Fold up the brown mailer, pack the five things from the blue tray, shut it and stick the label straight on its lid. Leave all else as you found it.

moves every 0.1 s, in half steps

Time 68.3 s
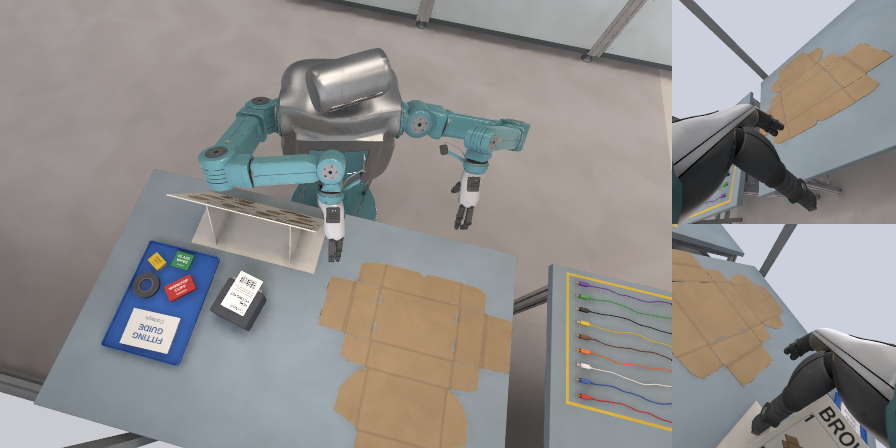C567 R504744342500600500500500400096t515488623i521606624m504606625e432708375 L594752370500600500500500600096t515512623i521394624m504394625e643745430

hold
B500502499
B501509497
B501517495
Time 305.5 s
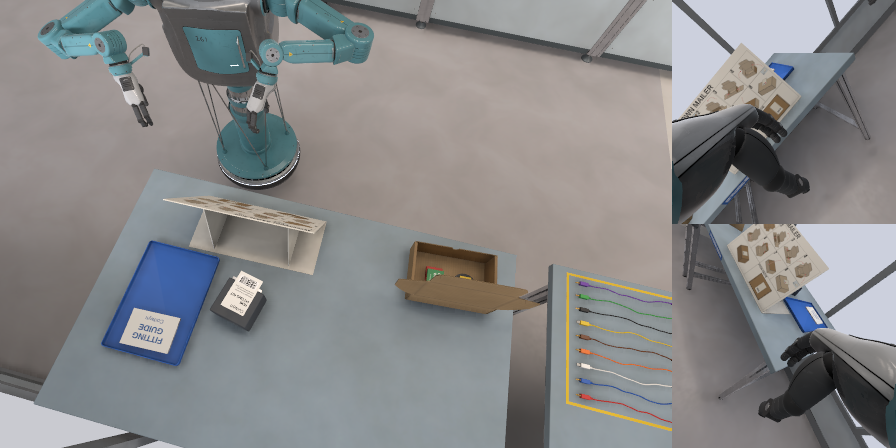C567 R346762461500600500529500404070t515504624i521589625m504589626e277737514 L441762456500600500539500592070t515496625i521411625m504411625e522723500

B494484501
B496488501
B498493500
hold
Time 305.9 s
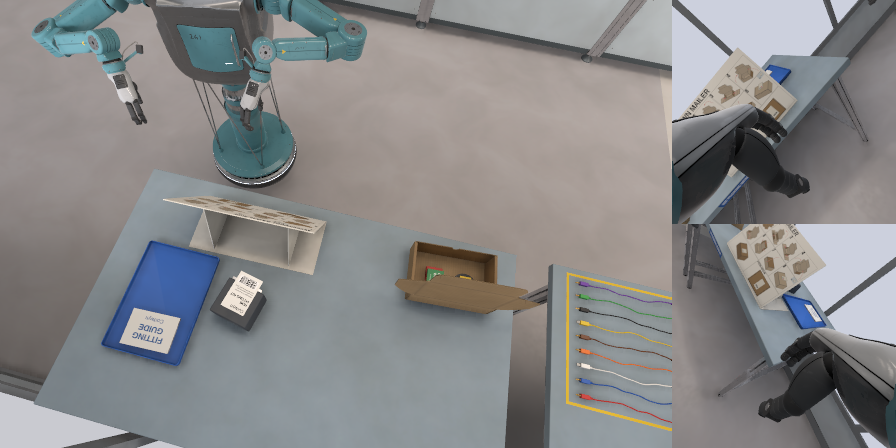C567 R342762463500600500529500404070t515504624i521589625m504589626e272737516 L437762458500600500539500592070t515496625i521411625m504411625e517723502

hold
hold
hold
hold
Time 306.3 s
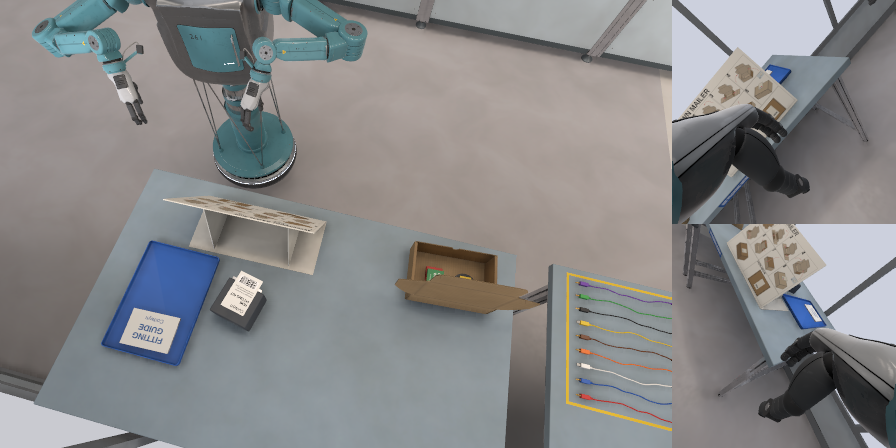C567 R342762463500600500529500404070t515504624i521589625m504589626e272737516 L437762458500600500539500592070t515496625i521411625m504411625e517723502

B500499501
B501496504
B502491507
B503486511
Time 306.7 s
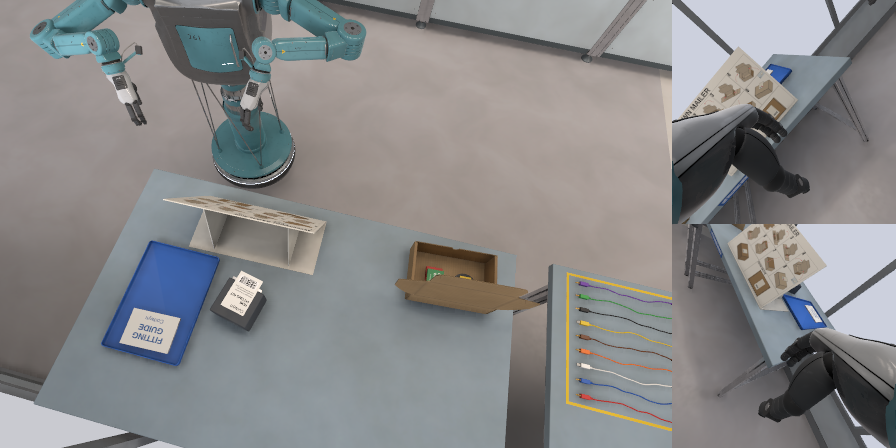C567 R342762461500600500530500405070t515504624i521589625m504589626e271737514 L437762458500600500537500593070t515496625i521411625m504411625e516723503

B504481516
B506477520
B507473523
B507469526
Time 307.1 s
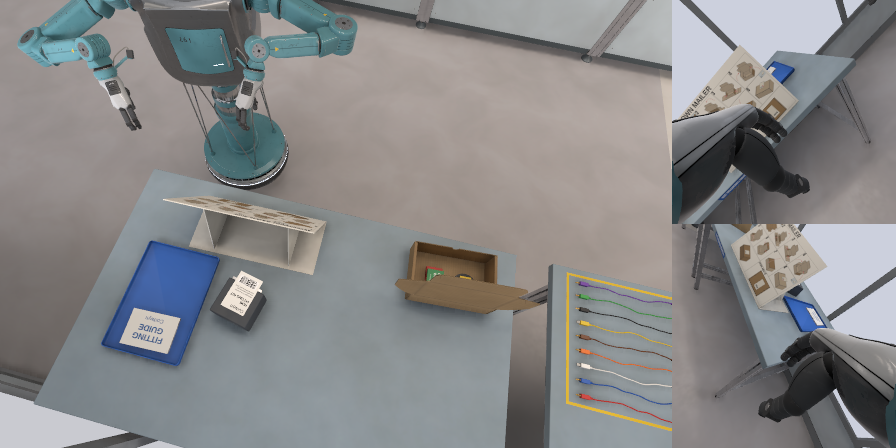C567 R337762456500600500537500407070t515504624i521589625m504589626e264737505 L432762458500600500531500595070t515496625i521411625m504411625e509723508

B508464530
B510460534
B511457537
B512453539
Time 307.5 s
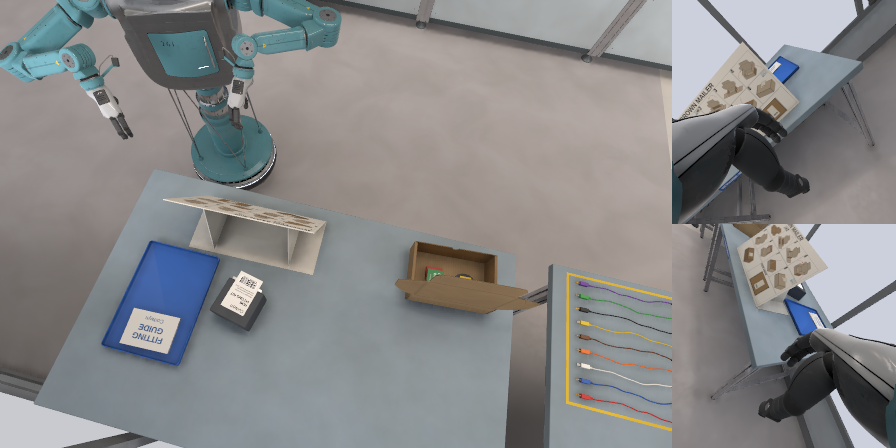C567 R331762446500600500546500411070t515504624i521589625m504589626e254737488 L425762459500600500521500598070t515496625i521411625m504411625e497723517

B513450542
B514447546
B515444548
B516441550
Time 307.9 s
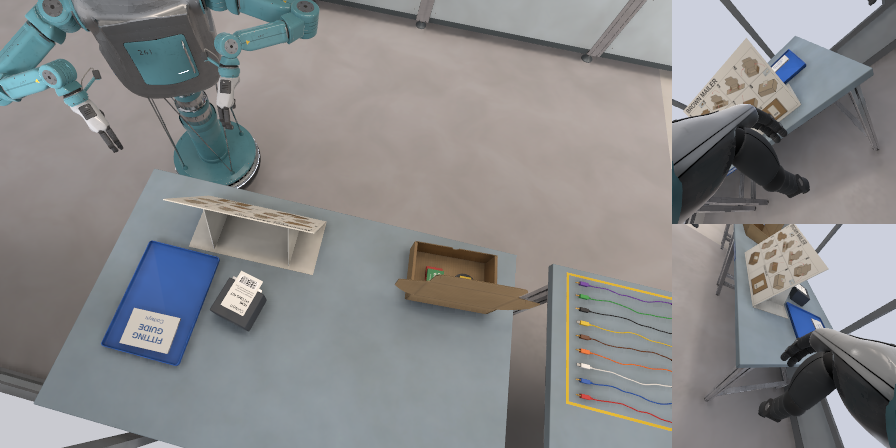C567 R325762435500600500557500418070t515504624i521589625m504589626e242737463 L417762459500600500509500600070t515496625i521411625m504411625e479723526

B516438552
B517436554
B518435556
B518433558
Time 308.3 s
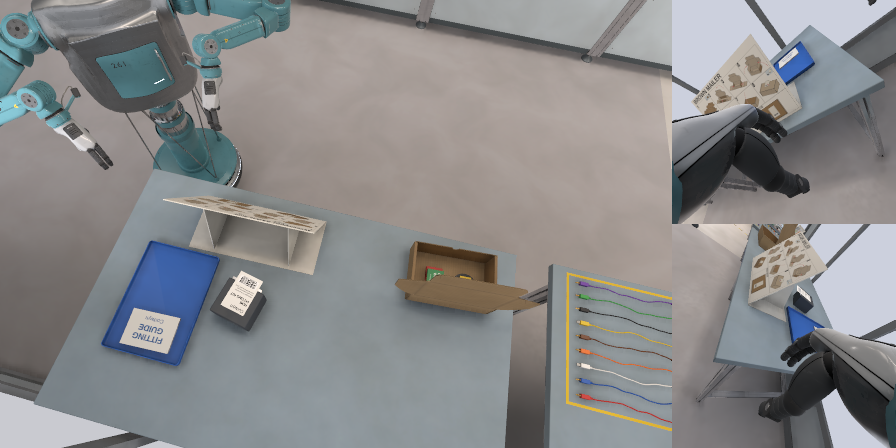C567 R319762416500600500571500430070t515504624i521589625m504589626e233737432 L405762457500600500490500599070t515496625i521411625m504411625e456723533

B519432559
B519431559
B519430560
B519429560
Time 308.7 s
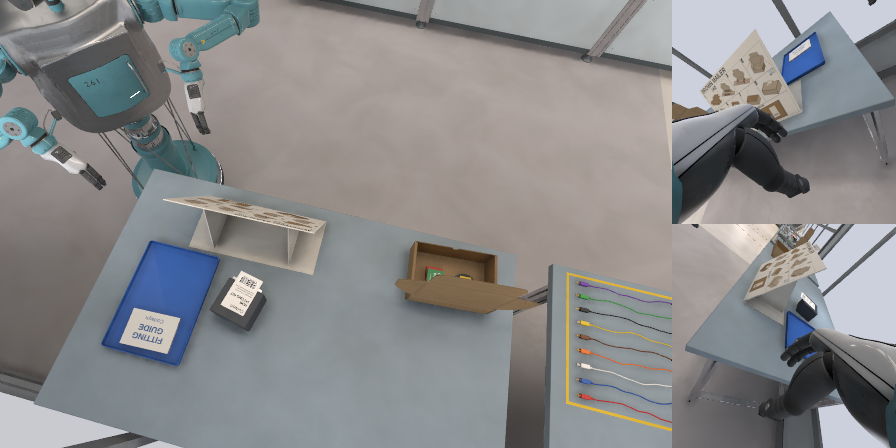C567 R317762396500600500583500444070t515504624i521589625m504589626e229737397 L393762452500600500472500596070t515496625i521411625m504411625e430723537

B520429560
B520429560
B519430560
B519431560
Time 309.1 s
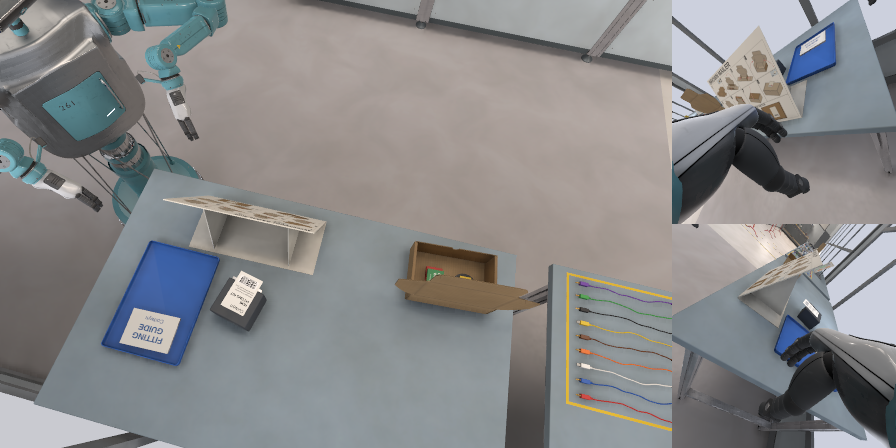C567 R318762376500600500592500461070t515504624i521589625m504589626e232737361 L383762446500600500454500589070t515496625i521411625m504411625e403723536

B519432559
B518433557
B517435555
B517437554
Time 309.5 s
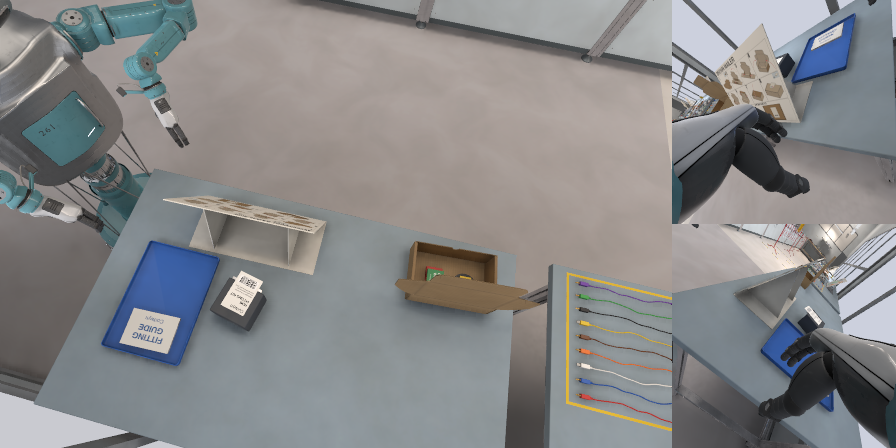C567 R323762358500600500597500478070t515504624i521589625m504589626e241737327 L374762438500600500439500580070t515496625i521411625m504411625e378723530

B517439553
B516441550
B514444548
B513447545
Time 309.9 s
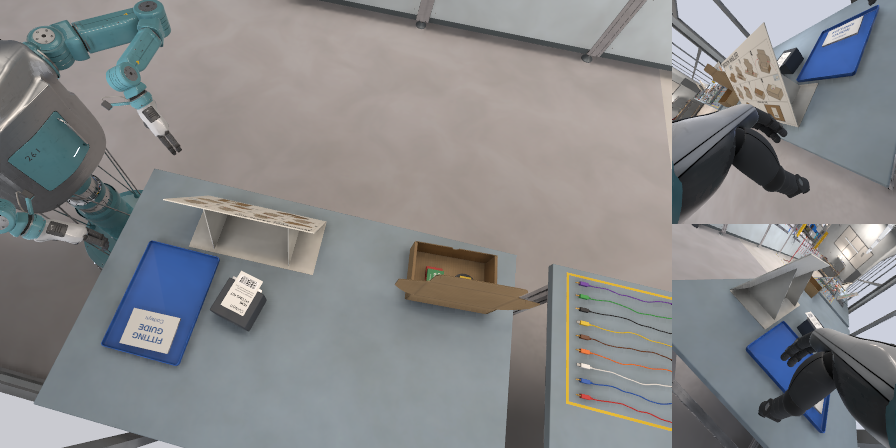C567 R330762343500600500600500493070t515504624i521589625m504589626e253737300 L368762430500600500428500569070t515496625i521411625m504411625e357723521

B513450542
B512453540
B511457537
B510461533
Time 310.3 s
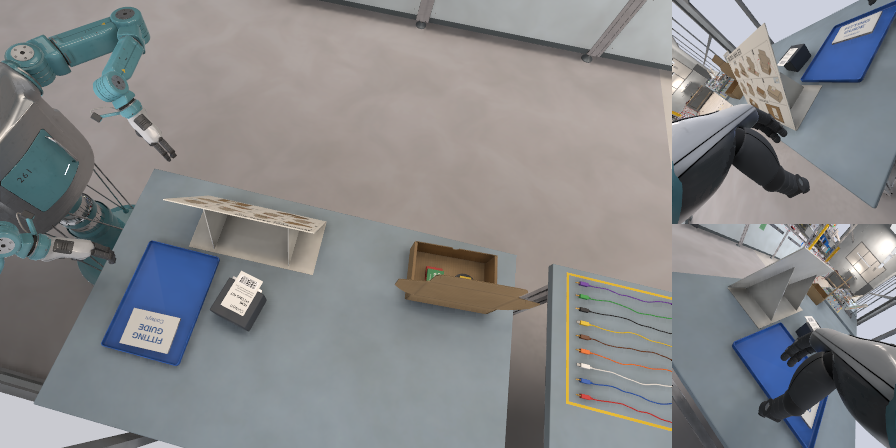C567 R336762332500600500600500505070t515504624i521589625m504589626e267737279 L364762423500600500420500560070t515496625i521411625m504411625e342723512

B509465530
B507469527
B506473523
B505477519
